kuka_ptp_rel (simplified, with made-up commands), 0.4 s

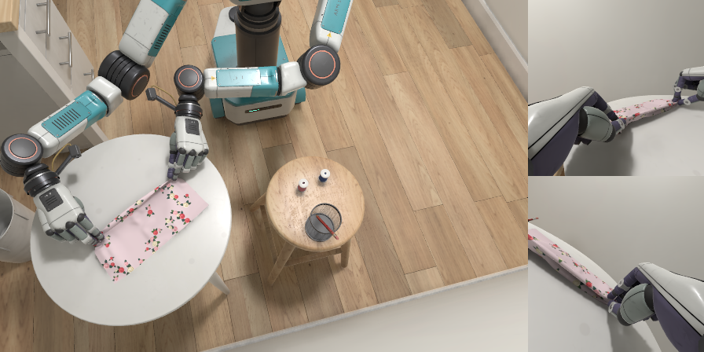R joints 52 39 27 64 77 -74 -61, 688 -527 641, 49 23 -84, 76 36 54, 0, tips 16 44 120, 24 55 121, 7 55 122, -8 29 64, -17 31 56. L joints 80 -19 -90 79 -16 -84 120, 577 -342 642, 55 -49 -67, -83 -27 -48, 0, tips 24 -51 120, 16 -57 121, 7 -34 71, -8 -28 64, -17 -31 56. Torso joints 80. Camera 937 -234 1387, -38 12 -92, 23 97 3

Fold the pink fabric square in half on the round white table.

R: PTP_REL {A1 0.11, A2 0.07, A3 -0.06, A4 0.08, A5 -0.03, A6 -0.05, A7 0.17}
R: GRIP(16.7)
R: SET_thumb({thumb_x -1.3, thumb_y -20.9, thumb_z 5.2})
R: SET_index({index_x 1.0, index_y 12.9, index_z 3.5})
R: SET_middle({middle_x -0.1, middle_y 12.4, middle_z 2.5})
R: SET_ring({ring_x -0.7, ring_y 2.1, ring_z 11.2})
R: SET_little({little_x -1.8, little_y 2.0, little_z 11.8})
L: PTP_REL {A1 0.09, A2 0.05, A3 0.16, A4 0.20, A5 0.06, A6 -0.10, A7 -0.18}
L: GRIP(0.9)
L: SET_thumb({thumb_x -6.2, thumb_y 45.4, thumb_z 17.9})
L: SET_index({index_x -6.7, index_y -36.3, index_z 14.9})
L: SET_middle({middle_x -0.1, middle_y -2.2, middle_z 14.5})
L: SET_ring({ring_x -0.8, ring_y -2.6, ring_z 14.2})
L: SET_little({little_x -0.7, little_y -0.8, little_z 9.6})
